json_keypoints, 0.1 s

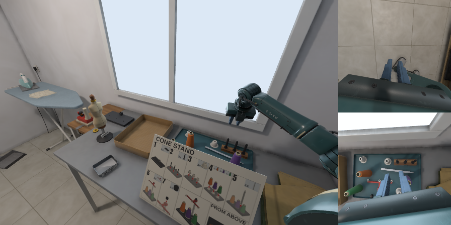R 535 -518 1063, 33 -24 -91, -57 -82 0, 25. L 61 353 487, 22 -1 -98, 49 -86 12, 15. Base. Camera 114 -29 1451, 81 -28 -51, -33 -95 0
{"right": {"points": [494.7, -489.7, 1172.4, 547.3, -499.7, 1062.7, 521.7, -536.4, 1062.9]}, "left": {"points": [34.6, 354.5, 604.0, 69.2, 338.2, 489.0, 52.0, 368.4, 484.8]}, "base": [0.0, 0.0, 0.000]}

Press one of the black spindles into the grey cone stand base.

{"right": {"points": [505.5, -507.4, 1121.4, 561.9, -516.2, 1013.5, 538.6, -554.4, 1013.7]}, "left": {"points": [34.7, 354.3, 604.1, 69.4, 337.9, 489.0, 52.2, 368.1, 484.9]}, "base": [0.0, 0.2, 0.000]}
